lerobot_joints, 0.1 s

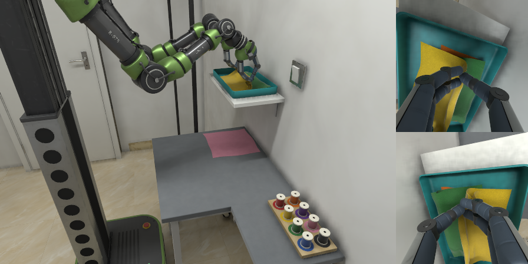R joints -23 28 87 -22 -64 -156, 704 -14 411, 27 -1 -96, -96 1 -27, 0, tips 0 -4 144, 12 6 145, -12 8 147. L joints -6 23 96 -13 -65 -163, 706 188 411, 27 0 -96, 95 19 26, 0, tips 0 5 143, 12 -7 145, -12 -7 146. Torso joints 844. Base. Camera 263 -1042 777, 17 85 -50, 98 -21 -3
{"right_j1.pos": -23.0, "right_j2.pos": 28.0, "right_j3.pos": 87.4, "right_j4.pos": -21.8, "right_j5.pos": -63.8, "right_j6.pos": -156.2, "right_grip.pos": 0, "right_thumb_x.pos": 0.0, "right_thumb_y.pos": -3.7, "right_thumb_z.pos": 144.5, "right_index_x.pos": 11.5, "right_index_y.pos": 5.6, "right_index_z.pos": 144.6, "right_middle_x.pos": -11.5, "right_middle_y.pos": 8.2, "right_middle_z.pos": 147.2, "left_j1.pos": -5.5, "left_j2.pos": 22.6, "left_j3.pos": 96.0, "left_j4.pos": -13.0, "left_j5.pos": -64.6, "left_j6.pos": -162.8, "left_grip.pos": 0, "left_thumb_x.pos": 0.0, "left_thumb_y.pos": 5.1, "left_thumb_z.pos": 143.4, "left_index_x.pos": 11.5, "left_index_y.pos": -6.9, "left_index_z.pos": 145.1, "left_middle_x.pos": -11.5, "left_middle_y.pos": -7.3, "left_middle_z.pos": 145.6, "t1.pos": 844.3, "forward.pos": 0.0, "left.pos": 0.0, "turn_left.pos": 0.0}

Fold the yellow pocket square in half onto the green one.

{"right_j1.pos": -22.6, "right_j2.pos": 28.0, "right_j3.pos": 84.0, "right_j4.pos": -22.8, "right_j5.pos": -58.7, "right_j6.pos": -155.3, "right_grip.pos": 0, "right_thumb_x.pos": 0.0, "right_thumb_y.pos": 4.7, "right_thumb_z.pos": 140.7, "right_index_x.pos": 11.5, "right_index_y.pos": 3.9, "right_index_z.pos": 144.0, "right_middle_x.pos": -11.5, "right_middle_y.pos": -1.7, "right_middle_z.pos": 143.2, "left_j1.pos": -5.3, "left_j2.pos": 22.7, "left_j3.pos": 92.5, "left_j4.pos": -13.0, "left_j5.pos": -59.2, "left_j6.pos": -162.2, "left_grip.pos": 0, "left_thumb_x.pos": 0.0, "left_thumb_y.pos": -0.4, "left_thumb_z.pos": 141.1, "left_index_x.pos": 11.5, "left_index_y.pos": -2.7, "left_index_z.pos": 143.1, "left_middle_x.pos": -11.5, "left_middle_y.pos": -1.3, "left_middle_z.pos": 143.1, "t1.pos": 844.3, "forward.pos": 0.0, "left.pos": -0.1, "turn_left.pos": 0.0}
